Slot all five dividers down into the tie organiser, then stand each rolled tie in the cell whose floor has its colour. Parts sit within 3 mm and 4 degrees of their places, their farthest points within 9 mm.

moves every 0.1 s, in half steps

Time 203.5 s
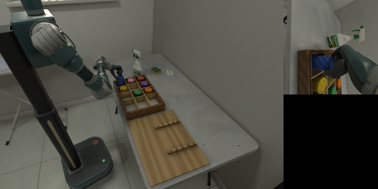C539 R456673520545588485537497593025t515518624i515573625m506543571r490541564l479539558e446633424

R497482499m500500501r500500501
hold
Rm500500501l500500501
hold
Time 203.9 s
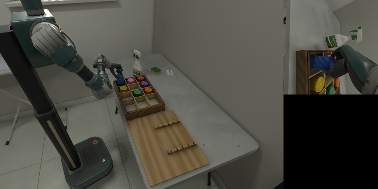C539 R456671520545588484537498593026t515518624i515573625m506543572r490541564l479539558e446633424

hold
hold
Rt500501500
hold
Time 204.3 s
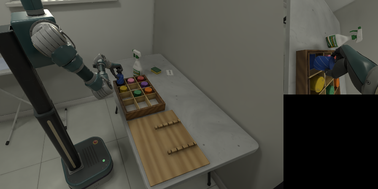C539 R456671520545588484537498593026t515518624i515573625m506543572r490541565l479539559e446633424

R498504501m500500501
R501514502
R501532502
R501546502
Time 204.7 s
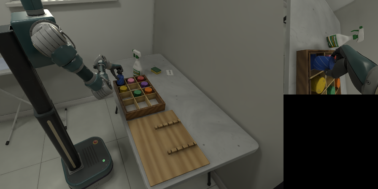C539 R457674521545588484537498593026t515518624i515573625m506543573r490541565l479539559e445633424

R498556501
R497556499e494502501
R497548499
R500532500
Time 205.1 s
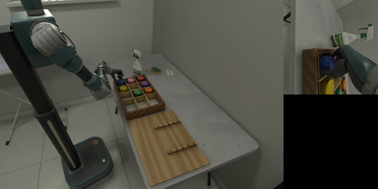C539 R457685521545588484537498593026t515518624i515573625m506543573r490541565l479539559e444634424

R498518501
hold
hold
hold
R497498499t499500500i500501500r500500501
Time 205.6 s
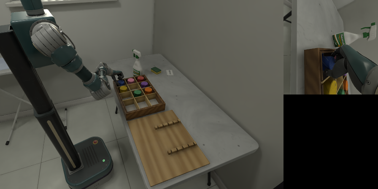C539 R457687521545588484537498593026t515518624i515573625m506543573r490541565l479539559e443634425

Rt500496500i500505500
Rt500493500i500509500m500500501l500500501
Rt500493500i500509500
R497500499
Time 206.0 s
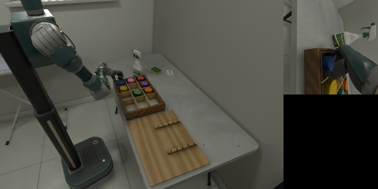C539 R457687521545588484537498593035t515512624i515581625m506543574r490541565l479539559e443634424

hold
hold
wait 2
R499490498
R497478499
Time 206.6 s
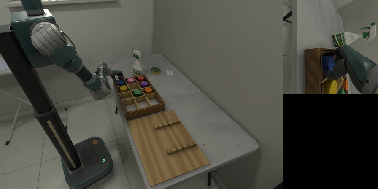C539 R457687520545588484537498593039t515510624i515584625m506543574r490541566l479539560e443634424

R498458501
R497442499
R498428497
R495420491
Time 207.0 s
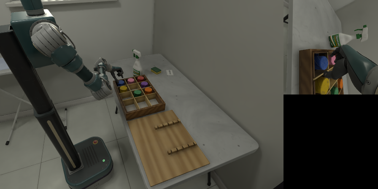C539 R457676520545588484537497593039t515510624i515584625m506543574r490541566l479539560e445633424

R491414484e522490499
R488414479
R487420477
R488432479
